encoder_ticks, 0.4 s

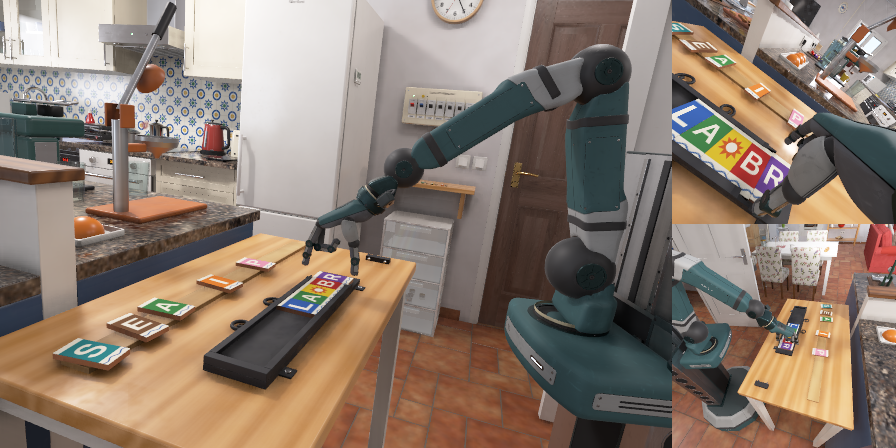R joints 7 1 127 14 13, 524 -36 48, 5 13 -99, 95 -30 0, 61, tips 15 -5 124, 15 98 125, 6 43 74. Torso joints 480. Camera 512 761 308, 1 -98 -22, -99 -3 10
2130,2061,3496,2203,2193,61,15,-5,124,15,98,125,6,43,74,480

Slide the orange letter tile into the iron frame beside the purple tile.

2094,2173,3335,2241,2262,61,15,-5,124,15,98,125,6,44,74,480
